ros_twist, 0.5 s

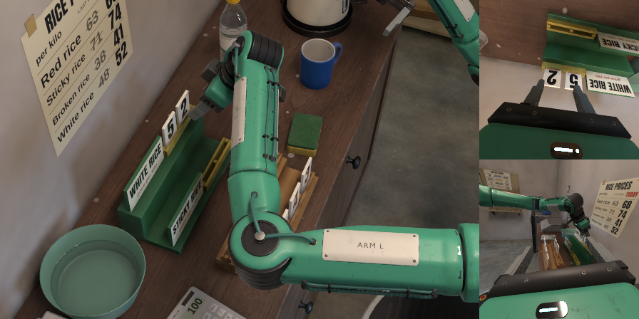R 443 -255 309, 32 95 -7, 92 -29 28, 110. L 701 -17 198, 55 -3 -83, 6 100 0, 60. Camera 306 908 1316, 20 -58 -79, -95 -33 0

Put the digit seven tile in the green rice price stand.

right_twist: {linear: {x: 0.000, y: 0.000, z: 0.000}, angular: {x: 0.00, y: 0.00, z: 0.00}}
right_gripper: {position: 0.110}
left_twist: {linear: {x: -0.182, y: 0.129, z: -0.013}, angular: {x: 0.00, y: 0.04, z: 0.01}}
left_gripper: {position: 0.060}
